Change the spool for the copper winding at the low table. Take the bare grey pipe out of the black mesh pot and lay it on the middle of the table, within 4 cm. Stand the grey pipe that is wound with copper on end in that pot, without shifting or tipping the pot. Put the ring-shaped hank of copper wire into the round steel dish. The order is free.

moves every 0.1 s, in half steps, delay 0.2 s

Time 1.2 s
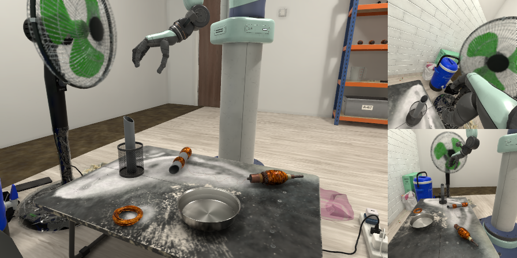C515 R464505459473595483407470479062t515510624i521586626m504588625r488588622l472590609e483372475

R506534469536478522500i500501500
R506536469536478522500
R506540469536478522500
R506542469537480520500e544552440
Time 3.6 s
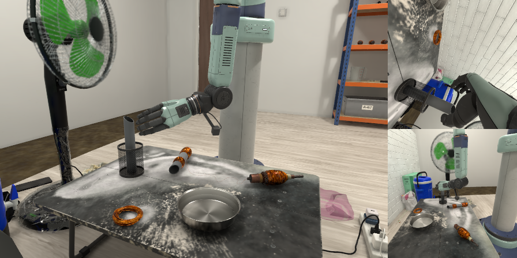C515 R467549435413539531466500406065t515507624i521587626m504587625r488588622l472590609e526431438

Rt500502500i500499500m500499500r500499500l500499500
R492502502t500505500i500496500m500495500r500495500l500495500
R481508506t500505500l500495500
R464516512i500496500m500496500r500496500l500496500
R444526520t500504500i500499500m500499500
R435530524t500510500i500495500m500498500
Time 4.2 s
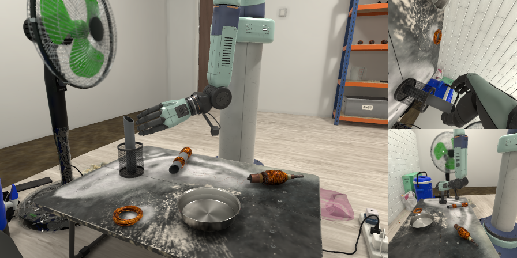C515 R465550435413539531466500406057t515511624i521584626m504583625r488583622l472585609e525432439

R435530524t500503500i500498500r500496500l500497500
R452522517t500510499i500493499m500495499r500493500l500493500
R467516511t500508500i500490500m500489500r500489500l500489500
Rt500510500i500488500m500488500r500488500l500488500
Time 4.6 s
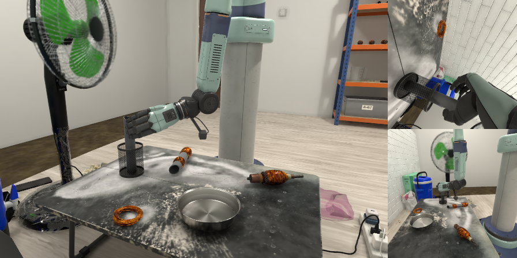C515 R454555439413539531466500406048t515517624i521580626m504581625r488580622l472582609e520438442

R494504503t500507500i500489500m500488500r500489500l500490500
Rt500506499i500496499m500498499r500495500l500496500
Rt502518495i500493498m500498499r500497499l500499500
R500500500t503530489i500488496m500496498r500497499
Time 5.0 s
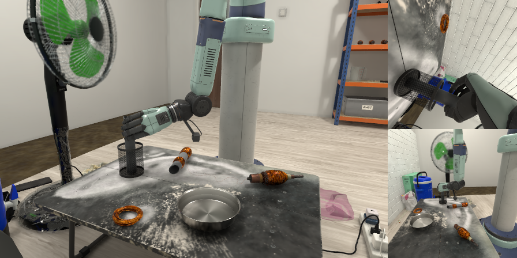C515 R451556440413539531466500406028t515525625i521568626m504568626r487567622l472568609e519439443

Ri499487496m500494498r500495498
Rt503529489i499484495m500492497l500498500
Rm500491497
Rl501497500
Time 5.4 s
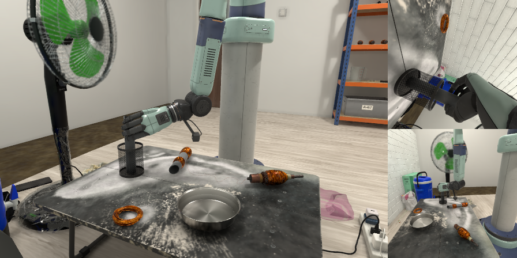C515 R451556440413539531466500406025t516529624i521569625m504569625r487568622l472569609e519439443

Rt502528490m501492498r501496499
Re514504496
Rt501527490i500485496e541512488
Re570520481
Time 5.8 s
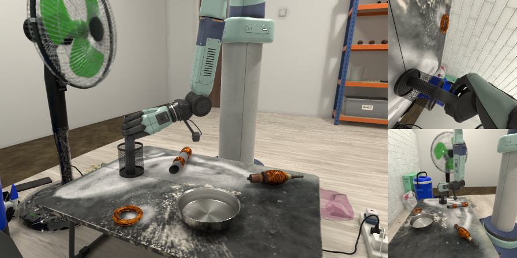C515 R451556440413539531466500406025t516528624i521568625m504568625r487567622l473567609e519439443

Rt501525491i500486496m500493498l500498500e586526480
Re592530486
Rt501524492m500494498e591534492
R500494500i499487497e574522494
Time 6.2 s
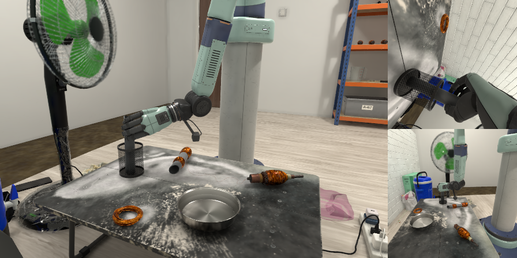C515 R451556440413539531467500406025t516528624i521568625m504568625r487567622l472567610e532442440

R500482500e545502493
R498458499t500523492r500497499l500498499
R499432497
R500408500t499521493
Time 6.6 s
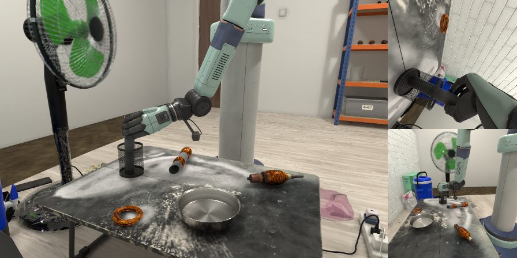C515 R451555440413539531467500406025t517528624i521569625m504568625r487567622l472566609e542444438

R500394500
R501394503497502496500t498521493
R501406503497502489500
R503426504493500480500
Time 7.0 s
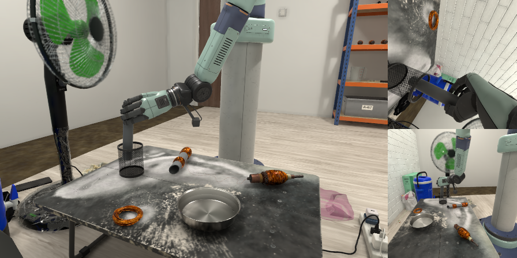C515 R451539440413540531467500406025t517528624i520569625m504568625r487567621l472566609e546429434

R503448506488500471500
R507470508488500464500
R511484506486500458500
R516494504484500457500
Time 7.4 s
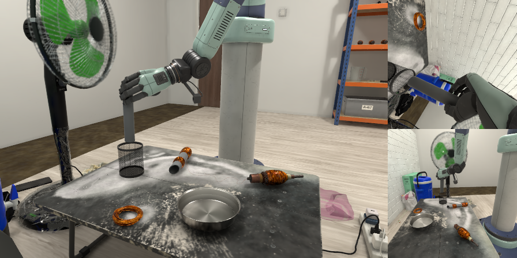C515 R452527441419552528467500406025t516528624i520569625m504568625r487567621l472566609e542413432

R518498501484502457500
R522506498484502457500
R522510494484500457500
R527516492484500455500t497521493i500487496
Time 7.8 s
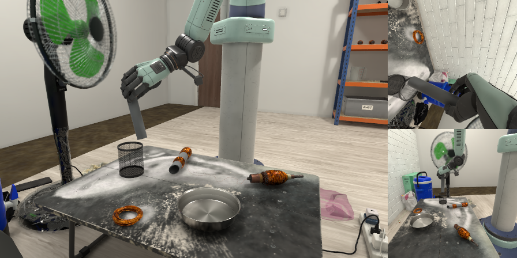C515 R455527441435573523466500406025t516528624i520568625m504568625r487567621l472566609e528399436

R529520488484500455500
R533524486484500455500
R534530484484500457500
R537536482484500457500
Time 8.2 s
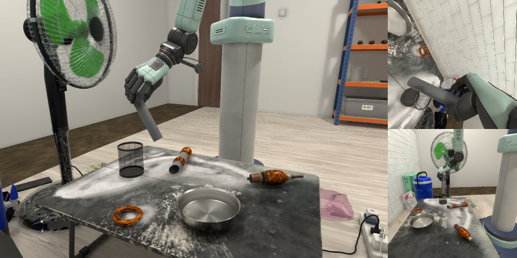C515 R461530440457589516466500406025t515528624i521568625m504568625r487567621l472566609e511392444

R540542481484500457500t498523492i500488497l501499500
R543548475483500456500
R546552475483500456500
R550558470484500455500
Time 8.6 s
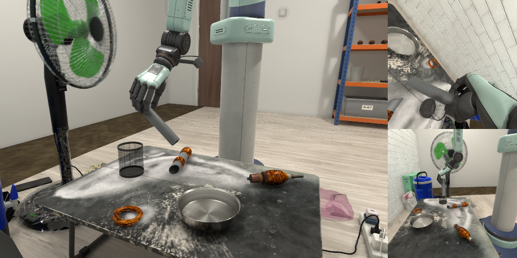C515 R469537436481598507466500406025t515528624i521568625m504568625r487567621l472567609e495393454

R553562470484500455500
R555568466483500456500l499499500
R558572465484500457500
R561580463484500457500
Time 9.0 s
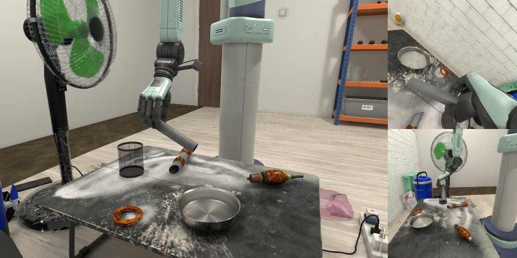C515 R478547431507600498466500406025t515528624i521568625m504568625r487567621l473567609e480403467

R561586463485500460500
R555588466487500466500
R545586472489500474500t499522493
R530574482493500483500
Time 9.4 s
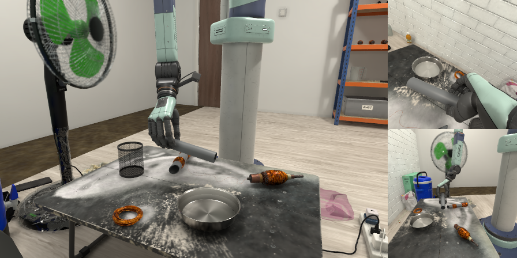C515 R490561424531594489466500406025t515528624i521568625m504568625r487567621l472567609e473423478

R516556491e513568509
R506534497
hold
hold
